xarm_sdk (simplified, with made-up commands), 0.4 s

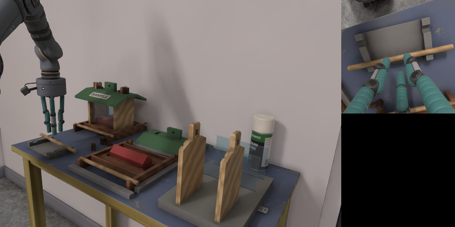R 408 335 51, 0 0 -100, -77 64 0, 31. Base. Camera 295 -697 385, 51 82 -26, 86 -51 5
arm.set_servo_cartesian([408.3, 335.3, 50.6, -179.9, -0.2, -129.7])
arm.set_gripper_position(207)
base.move(0.0, 0.0, 0.0)

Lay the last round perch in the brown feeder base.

arm.set_servo_cartesian([408.3, 334.7, 46.7, -180.0, -0.1, -129.7])
arm.set_gripper_position(254)
base.move(0.1, -0.2, 0.0)
